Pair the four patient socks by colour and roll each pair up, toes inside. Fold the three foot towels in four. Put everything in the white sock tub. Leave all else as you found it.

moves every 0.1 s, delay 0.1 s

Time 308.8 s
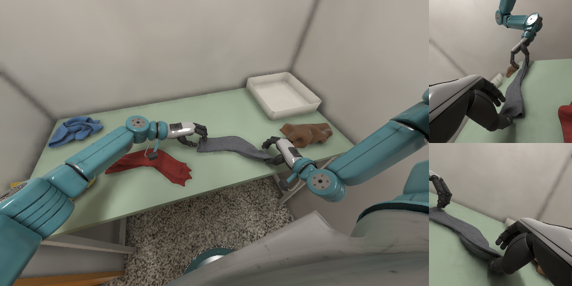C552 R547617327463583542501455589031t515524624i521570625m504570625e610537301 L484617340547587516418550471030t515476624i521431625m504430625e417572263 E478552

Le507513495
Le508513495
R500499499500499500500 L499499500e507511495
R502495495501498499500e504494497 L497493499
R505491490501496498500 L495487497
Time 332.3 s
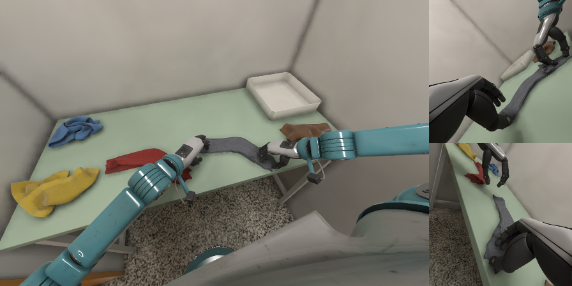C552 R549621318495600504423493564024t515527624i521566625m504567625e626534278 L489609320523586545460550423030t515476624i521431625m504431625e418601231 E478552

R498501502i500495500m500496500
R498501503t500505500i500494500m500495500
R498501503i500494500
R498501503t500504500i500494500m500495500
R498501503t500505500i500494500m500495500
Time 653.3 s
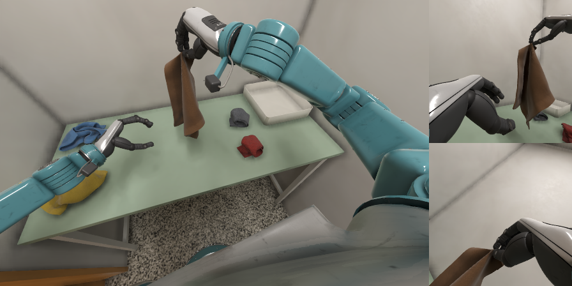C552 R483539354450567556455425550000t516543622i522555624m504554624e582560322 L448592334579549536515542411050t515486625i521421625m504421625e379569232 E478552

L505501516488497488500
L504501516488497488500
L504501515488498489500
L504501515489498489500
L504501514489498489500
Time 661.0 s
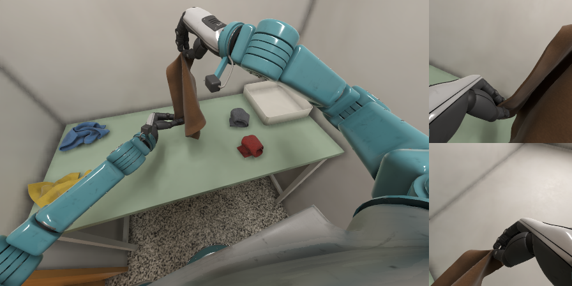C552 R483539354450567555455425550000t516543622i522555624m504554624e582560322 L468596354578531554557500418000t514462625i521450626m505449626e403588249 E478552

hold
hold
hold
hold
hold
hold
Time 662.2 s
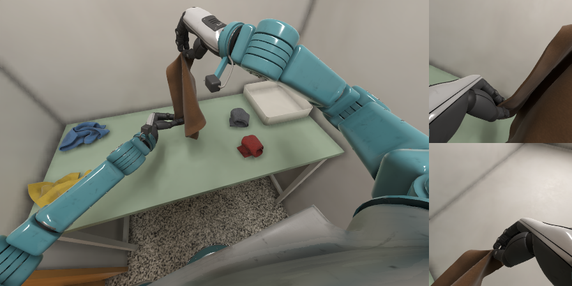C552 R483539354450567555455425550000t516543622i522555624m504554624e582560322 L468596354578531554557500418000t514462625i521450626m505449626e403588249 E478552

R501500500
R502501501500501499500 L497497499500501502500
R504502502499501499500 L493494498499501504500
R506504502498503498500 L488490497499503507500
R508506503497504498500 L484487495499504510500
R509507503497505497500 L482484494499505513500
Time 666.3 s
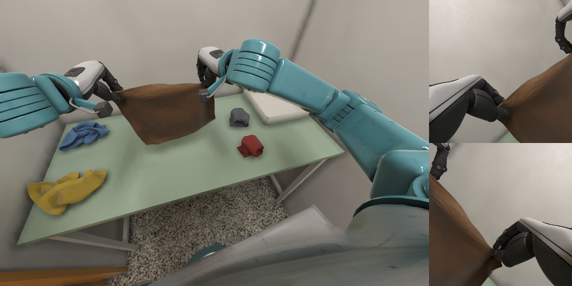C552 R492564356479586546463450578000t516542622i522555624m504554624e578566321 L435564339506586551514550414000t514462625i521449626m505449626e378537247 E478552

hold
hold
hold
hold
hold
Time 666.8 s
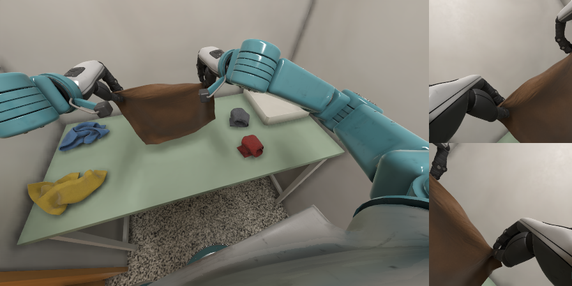C552 R492564356479586546463450578000t516542622i522555624m504554624e578566321 L435564339506586551514550414000t514462625i521449626m505449626e378537247 E478552

hold
hold
hold
hold
hold
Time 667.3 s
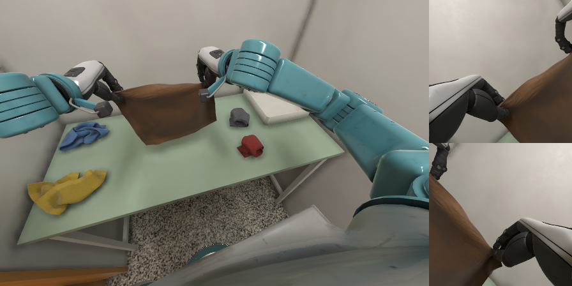C552 R492564356479586546463450578000t516542622i522555624m504554624e578566321 L435564339506586551514550414000t514462625i521449626m505449626e378537247 E478552

hold
hold
hold
hold
hold
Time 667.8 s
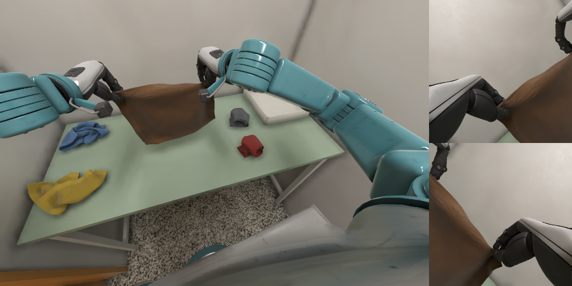C552 R492564356479586546463450578000t516542622i522555624m504554624e578566321 L435564339506586551514550414000t514462625i521449626m505449626e378537247 E478552

hold
hold
hold
hold
R501502499499501499500 L500500499
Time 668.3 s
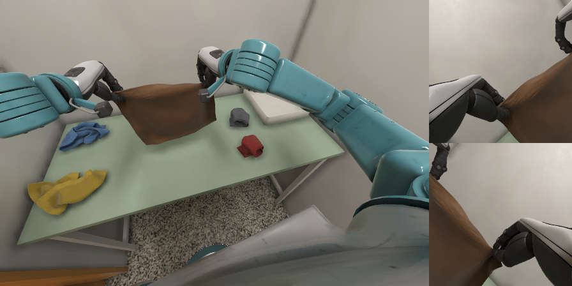C552 R492564356479586546463450578000t516542622i522555624m504554624e578566321 L435564339506586551514550414000t514462625i521449626m505449626e378537247 E478552

R501505497 L501500497
R502508494499501500500 L502501494
R503511492498501500500 L503502492499499500500
R504513490497501499500 L503503490497499499500
R504515489497501498500 L504504490496499499500
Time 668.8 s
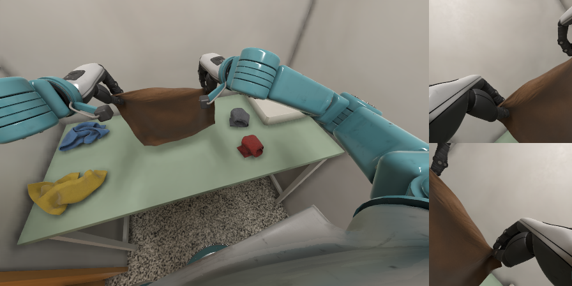C552 R493568354480588544464452580000t516542622i522555624m504554624e578567320 L436565336506587550515549414000t514462625i521449626m505449626e378538247 E478552

R504515489497501498500 L504505490496499499500
R503515490496501498500 L504506489496499500500
R504515490495501498500m500495498 L504506489495500499500
R503514489495501498500 L503507490495500499500e499495498
R504514489494501497500 L503507490494499499500
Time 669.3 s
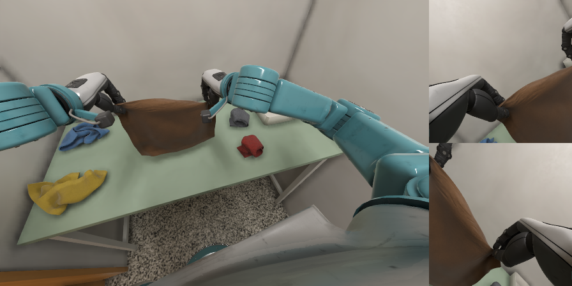C552 R495576348484591538463459583000t516542622i522555624m504554624e579571319 L438568330507590543517541411000t514462625i521450626m505449626e378537247 E478552

R504515489494500497500t501513495i498490496 L504508489494499499500
R504515490494500497500 L504509489494500499500
R503515490494501498500e501501499 L503509490493500499500
R503514489494501498500i499489496e501501499 L503509490493500499500
R504514489493500497500t502514494 L503509490493500499500
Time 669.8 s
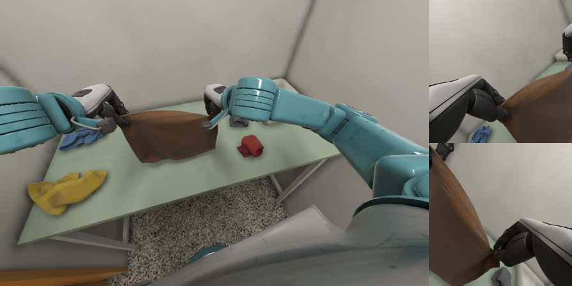C552 R498580343488595528463470588000t516542623i521555624m504553624e581569319 L442569326508594533518531407000t514462625i521450626m505449626e379533249 E478552

R504514489492500496500 L504510489492500498500
R504514489492500496500m501495498 L504511488491500498500
R504515488491500496500 L503513487490500498500
R504515488490500496500 L503515488490500498500
R502513491491500497500t502511496 L503515492491500498500
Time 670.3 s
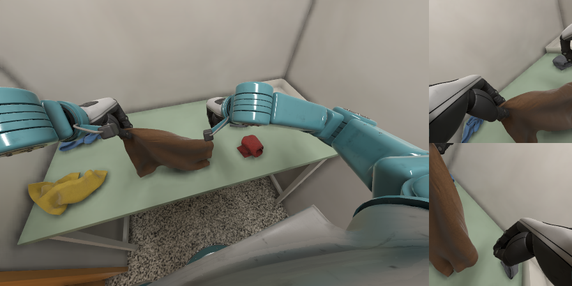C552 R501588337495599514462485591000t515545621i520553624m505551623e581571318 L444575319511598518519516403000t514462625i521450626m505449626e380533249 E478552

R501512496493500497500t500494503i501501501m499501502 L502513496492500499500
R500508500496500498500t500497503i501498501m499500502 L500508500495500500500
Rt500499502 L500502501498500500500
Rt501502500i500497499m500499500
Rt501511496i499492497m501495498
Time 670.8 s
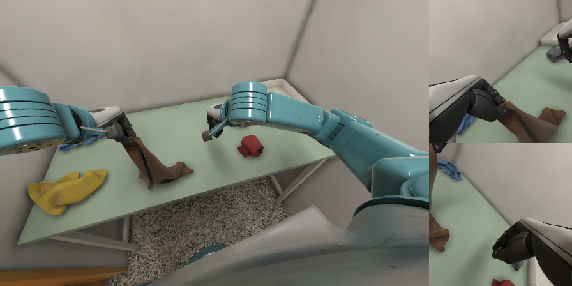C552 R501592335498600505461495592000t515542624i521553626m504551625e580572318 L444580318512599508519506402000t514462625i521450626m505449626e380534250 E478552

Rt501509496i499493497m501496498 L500500500
Rt501502499i500497499m500499499
hold
hold
Rm500499500
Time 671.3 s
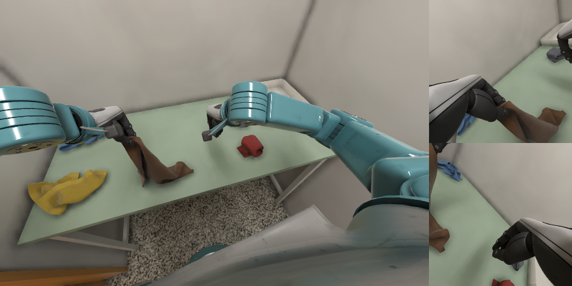C552 R501592335498600505461495592000t515542624i522552625m504550625e580572318 L445580318512599509519506402000t514462625i521450626m505449626e380534250 E478552

hold
hold
hold
hold
Rt500503499i499498499
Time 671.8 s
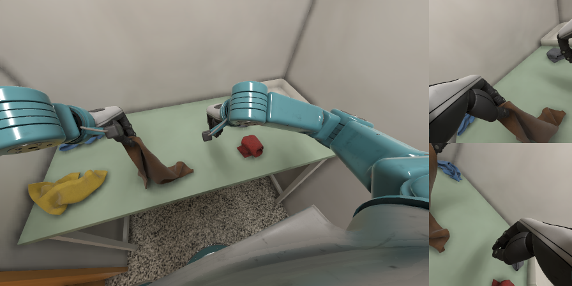C552 R501592335498600505461495592000t515542624i522552625m504550625e580572318 L445580318512599509519506402000t514462625i521450626m505449626e380534250 E478552

hold
hold
hold
hold
hold
hold
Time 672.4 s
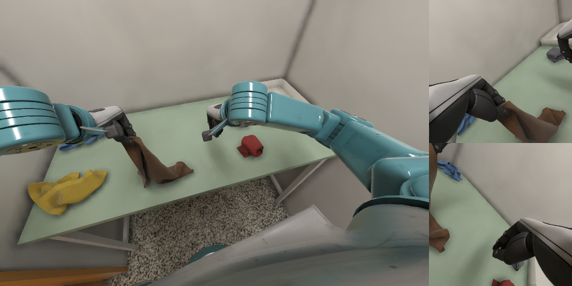C552 R501592335498600505461495592000t515543624i521553625m504550625e580572318 L444580318512599509519506402000t514462625i521450626m505449626e380534250 E478552

hold
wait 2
L500499500
R501500500500499501500t500499500i500501500m500503500 L500496501501501500500
R501499501501498502500t500486501i501513501m500515501 L501492502504501501500
R502499502501497503500t500474501i501524501m500527502 L502488504506502502500
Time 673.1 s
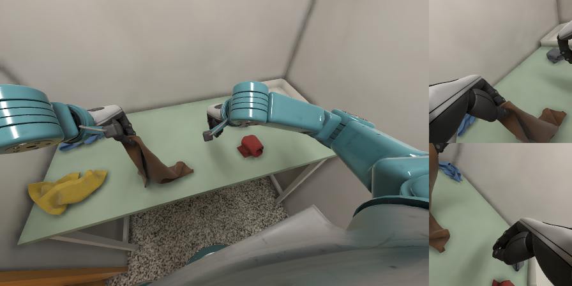C552 R502592335497600505460494592000t515542624i521554625m504552625e581572317 L445579318512599510518507402000t514462625i521450626m505449626e380534250 E478552

R502498503501496505500t500474500i500523500m500520500 L502484506508503503500
R502498504501496507500i499515499m500516499 L502480507510503503500
R503498505501495507500 L502479507511503503500
R503499505500495508500i500503500 L502479508510503503500
R503499506499496508500 L502479509510504503500
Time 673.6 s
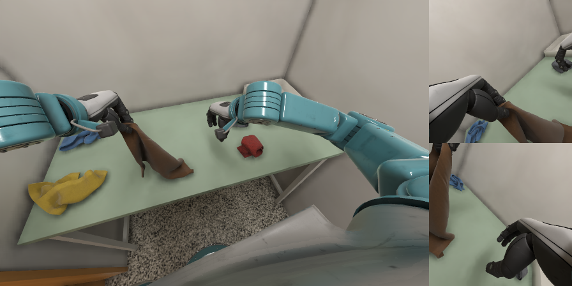C552 R502591337487599507454488588050t515514624i521580625m504579625e588571314 L445569322508596525512524404000t514462625i521450626m505449626e380532250 E478552

R503499506499497509500 L502480509510504503500
R503499506498497509500 L501481508510503503500e501493499
R504499507498498509500 L501482509509502503500
R504499507497499509500 L502482510509502503500
R503500507496499510500 L502484510509503502500
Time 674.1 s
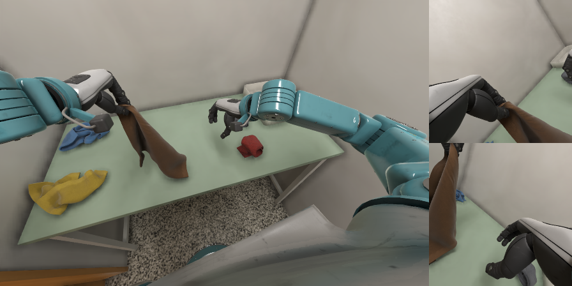C552 R503591340471596503452483586052t515513624i521581626m504580625e599569309 L446559327505591541505541409000t514462625i521450626m505449626e380529250 E478552

R503501507496499510500 L502484510509503502500
R504502508495500510500 L501484510508502502500
R504501508494500511500 L502484510508502502500
R504501509493499512500 L502485510508503501500
R503502509492499512500 L501486511508503501500
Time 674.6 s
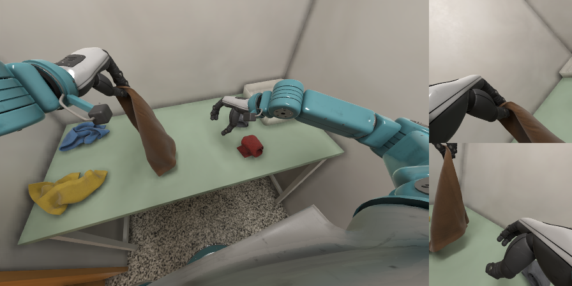C552 R504591344453588493454482587052t515513624i521581626m504580625e606567303 L447550333504584554500554416000t514462625i521450626m505449626e381529250 E478552

R503502510492499512500 L501486511508502501500
R504502510491499513500 L502486511507502501500
R504503510490500513500 L502486512507502501500
R504504510490500513500 L501487512507502500500e503497503
R503504510490500513500 L501489511507502500500e503498503
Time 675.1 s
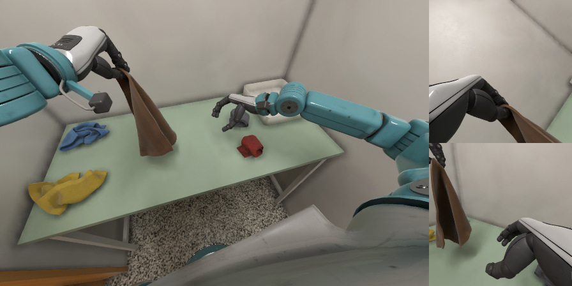C552 R505591348435573479457487589052t515513624i521581626m504580625e610565300 L448543340505576565495565424000t514462625i521450626m505449626e381529252 E478552

R503503509491500512500 L502490509506501500500e503501504
R502502507493500509500 L501493507504501500500
R502502505495500506500 L500495505503501500500
R501502502497500504500 L500497503
R500500501
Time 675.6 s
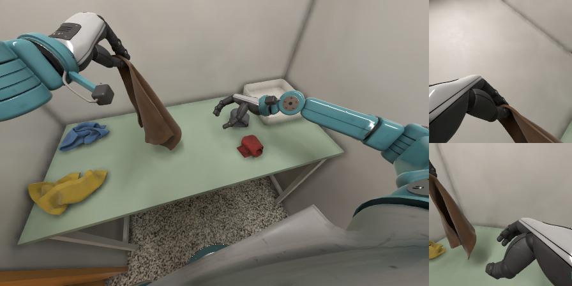C552 R506592352424558470458491590052t515513624i521581626m504580625e610567299 L448539344506571571494571430000t514462625i521450626m505449626e382529253 E478552

hold
hold
hold
hold
hold
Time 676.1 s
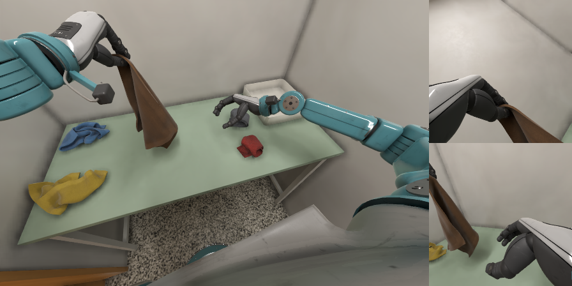C552 R506592352423557470458491590052t515513624i521581626m504580625e610567299 L449538344506570571494571430000t514462625i521450626m505449626e382529253 E478552

hold
hold
hold
hold
hold
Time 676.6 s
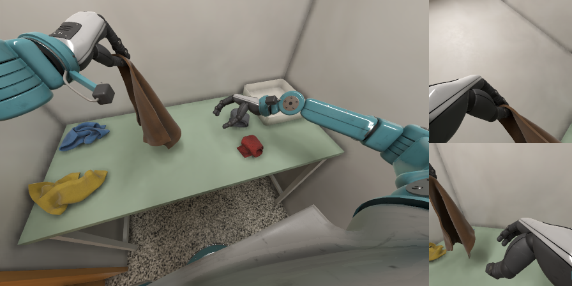C552 R506592352423557470458491590052t515513624i521581626m504580625e610567299 L449538344506570571494571430000t514462625i521450626m505449626e382529253 E478552

hold
hold
hold
hold
hold
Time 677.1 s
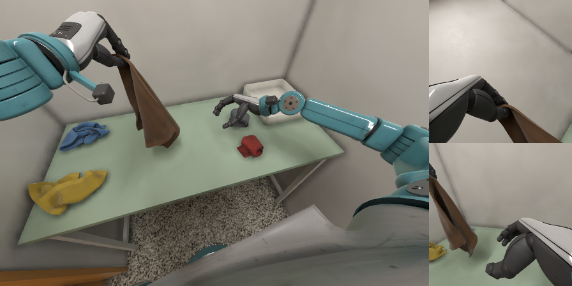C552 R506592352423557470458491590052t515513624i521581626m504580625e610567299 L449538344506570571494571430000t514462625i521450626m505449626e382529253 E478552

hold
hold
hold
hold
hold
